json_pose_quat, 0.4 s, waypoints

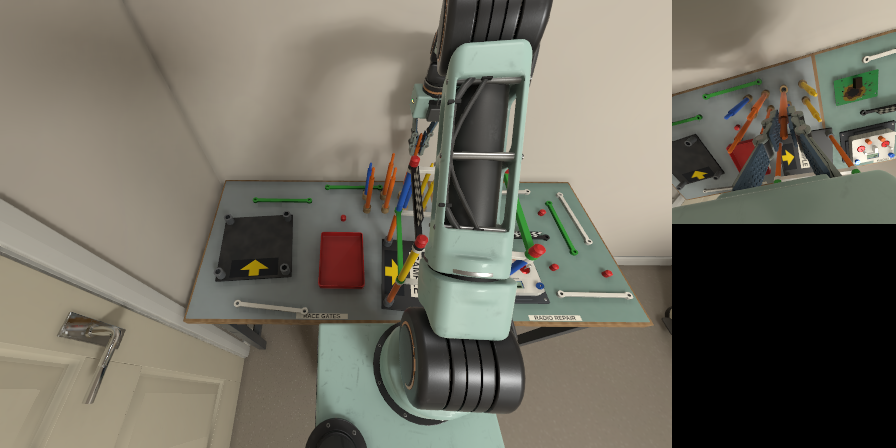R 619 -109 248, 0 -1 -100, -1 -100 1, 14. Base. Head 0 57. Camera -10 135 809, 54 0 -84, 0 -100 0
{"arm": {"position": [0.619, -0.109, 0.248], "rotation": [0.003, 1.000, -0.003, 0.001], "gripper": 0.014}, "base": [0.000, 0.000, 0.000], "head": [-0.002, 1.002]}

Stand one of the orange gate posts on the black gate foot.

{"arm": {"position": [0.598, -0.063, 0.381], "rotation": [0.003, 1.000, -0.003, -0.001], "gripper": 0.008}, "head": [-0.003, 1.000]}
